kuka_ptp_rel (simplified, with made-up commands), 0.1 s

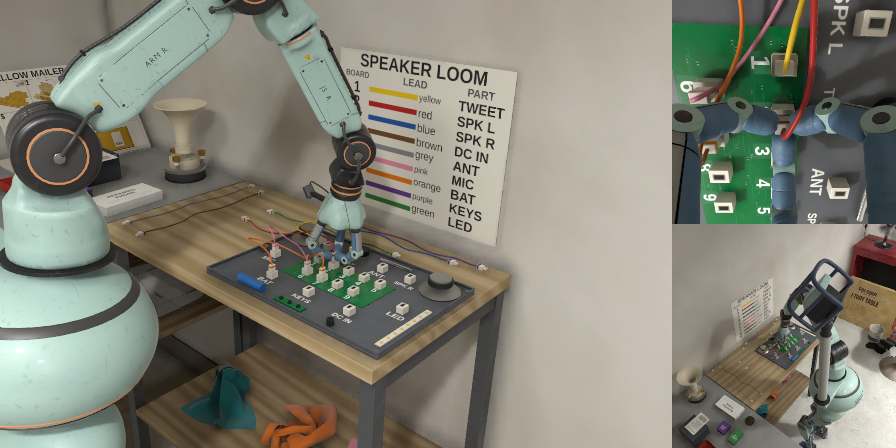R joints 19 42 104 22 34 -10, 463 -120 29, 2 18 -98, 88 -46 -7, 7, tips 0 -13 132, 10 7 133, -7 4 130. Torso joints 306. Base. Camera -412 -900 603, 69 61 -39, 67 -74 2

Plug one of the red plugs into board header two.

PTP_REL {A1 0.00, A2 0.05, A3 -0.02, A4 0.02, A5 -0.03, A6 -0.02}
GRIP(0.0)
